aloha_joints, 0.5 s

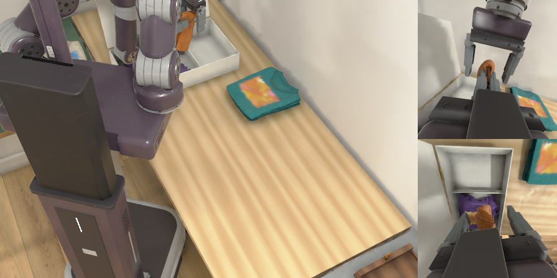R joints -5 26 34 75 0 45 42, 499 -154 219, 0 0 -100, -60 -80 1, 86. L joints -39 55 25 106 3 -96 3, 473 -132 227, 81 -59 0, -59 -81 4, 9. Torso joints 773. Base. Camera -839 -555 1313, 61 16 -78, 25 -97 0
[-0.685, 0.955, 0.436, 1.855, 0.054, -1.672, 0.045, 0.10, -0.083, 0.447, 0.593, 1.316, -0.008, 0.788, 0.728, 0.92, 0.773, 0.000, 0.000, 0.000]

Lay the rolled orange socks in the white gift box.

[-0.687, 0.948, 0.440, 1.857, 0.057, -1.669, -0.241, 0.05, -0.080, 0.423, 0.568, 1.315, -0.003, 0.838, 0.721, 0.96, 0.773, 0.000, 0.000, 0.000]
